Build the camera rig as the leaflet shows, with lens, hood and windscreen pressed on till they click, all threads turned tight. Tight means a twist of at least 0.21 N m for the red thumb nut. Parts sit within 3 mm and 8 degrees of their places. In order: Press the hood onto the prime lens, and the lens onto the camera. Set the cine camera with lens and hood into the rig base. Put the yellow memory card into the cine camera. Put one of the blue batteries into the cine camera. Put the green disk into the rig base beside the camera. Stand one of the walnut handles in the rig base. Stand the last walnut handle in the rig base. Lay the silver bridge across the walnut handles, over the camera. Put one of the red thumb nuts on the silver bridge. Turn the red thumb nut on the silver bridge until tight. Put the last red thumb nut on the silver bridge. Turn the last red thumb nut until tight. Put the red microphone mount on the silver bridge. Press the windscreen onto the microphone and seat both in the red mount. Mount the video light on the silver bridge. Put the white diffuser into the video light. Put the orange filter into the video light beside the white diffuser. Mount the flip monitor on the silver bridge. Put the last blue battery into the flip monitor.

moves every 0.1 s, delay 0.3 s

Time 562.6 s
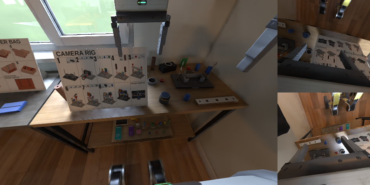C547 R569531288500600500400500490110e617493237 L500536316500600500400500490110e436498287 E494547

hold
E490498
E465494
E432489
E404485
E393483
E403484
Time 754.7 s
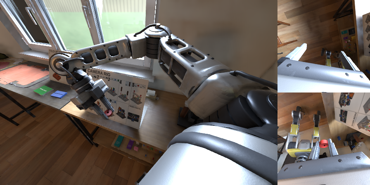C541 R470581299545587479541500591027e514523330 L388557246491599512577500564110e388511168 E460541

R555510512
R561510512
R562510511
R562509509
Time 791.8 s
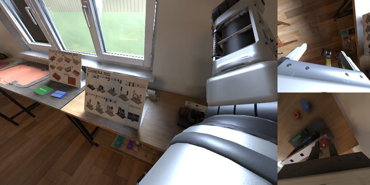C541 R619603314499600501562501422028e562505326 L388557246491599512577500564110e388511169 E460541

R499500500500501501493
hold
hold
hold
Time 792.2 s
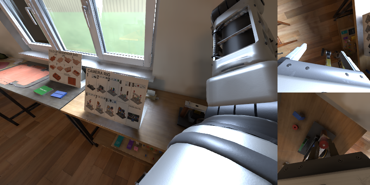C541 R619603314500600501538501408029e563505325 L388557246491599512577500564110e388511168 E460541

hold
R499500500500515500500
R499500500500527500500
R499500501500520500500
R500500501
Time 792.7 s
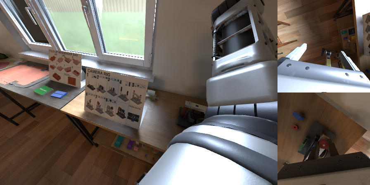C541 R619603313499600500535501406029e563505325 L388557246491599512577500564110e388511168 E460541

R500500501500501500500
hold
hold
R500500501500500500513
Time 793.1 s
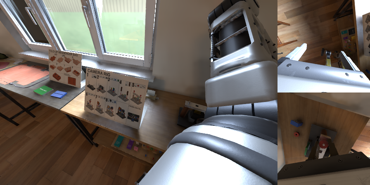C541 R619603313499600500512500401028e562506326 L388557246491599512577500564110e388511168 E460541

hold
hold
hold
hold
hold
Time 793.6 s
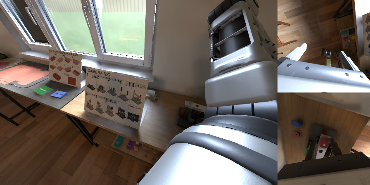C541 R619603314499600500512500401041e562506326 L388557246491599512577500564110e388511168 E460541

R500495500
R500485500
R500474500
R500466499
R500465499
R500469500
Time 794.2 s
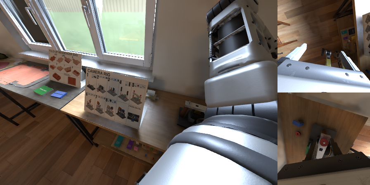C541 R619598314499600500512500401041e560505326 L388557246491599512577500564110e388511168 E460541

R500479500
hold
R501499500
hold
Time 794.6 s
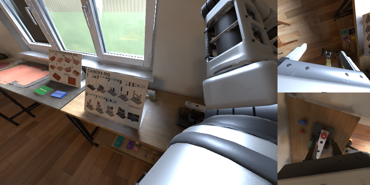C541 R619585314500600500512500401041e554500326 L388557246491599512577500564110e388511168 E460541

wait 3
R500501501
R502503502502499499500
R504505504503499498500
R506508506504500497500
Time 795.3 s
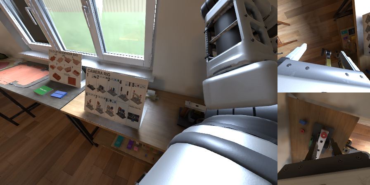C541 R619583313499600500512500401041e554500325 L388557246491599512577500564110e388511168 E460541

R509510507505500495500e504505502
R512511507506500494500e504508503
R514513507507500492500e505508503
R517514506507501490500e506508502
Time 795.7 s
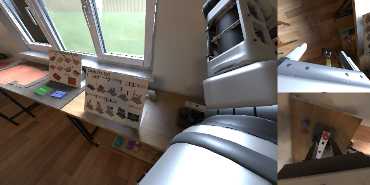C541 R620585315502600504513504401041e555500325 L388557246491599512577500564110e388511168 E460541

R522515502505502487500e506507502
R524514497501504485500e505505501
R521509493496505484500e501500500
R518505491493505484500e499497499
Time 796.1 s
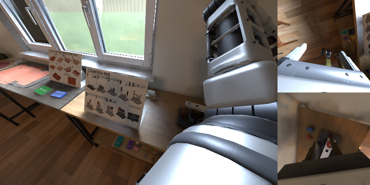C541 R626590318512598513513512402041e557503326 L388557246491599512577500564110e388511168 E460541

R517502490492505484500e498495498
R516499489491506484500e498495498
R515496488490507484500e498495498
R513493487490507483500e498495498
